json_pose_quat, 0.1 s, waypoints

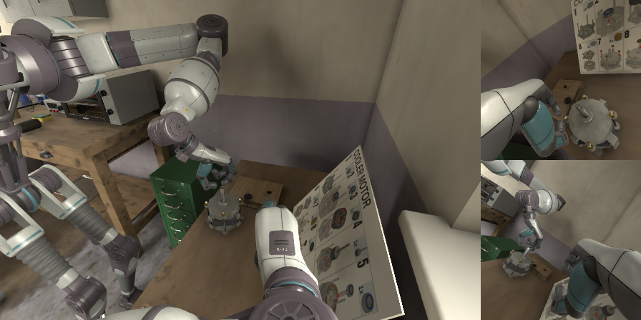R 771 -64 170, -9 56 -82, -14 81 57, 19, tips 24 31 133, 25 86 135, 8 54 93. L 559 172 95, 0 0 -100, -70 -72 0, 3, tips 24 -41 133, 27 -75 135, 9 -54 92. Base. Camera 811 -359 535, -27 82 -51, 96 28 -4
{"right": {"position": [0.771, -0.064, 0.170], "rotation": [0.024, 0.081, -0.951, -0.296], "gripper": 0.019, "thumb": [0.024, 0.031, 0.133], "index": [0.025, 0.086, 0.135], "middle": [0.008, 0.054, 0.093]}, "left": {"position": [0.559, 0.172, 0.095], "rotation": [0.002, 0.927, -0.376, -0.001], "gripper": 0.003, "thumb": [0.024, -0.041, 0.133], "index": [0.027, -0.075, 0.135], "middle": [0.009, -0.054, 0.092]}, "base": [0.000, 0.000, 0.000]}

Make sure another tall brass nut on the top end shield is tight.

{"right": {"position": [0.770, -0.063, 0.168], "rotation": [0.024, 0.077, -0.953, -0.293], "thumb": [0.024, 0.030, 0.133], "middle": [0.008, 0.055, 0.093]}, "left": {"position": [0.562, 0.172, 0.093], "rotation": [0.002, 0.941, -0.338, -0.001], "thumb": [0.025, -0.041, 0.134], "middle": [0.009, -0.054, 0.093]}, "base": [0.001, 0.000, 0.000]}
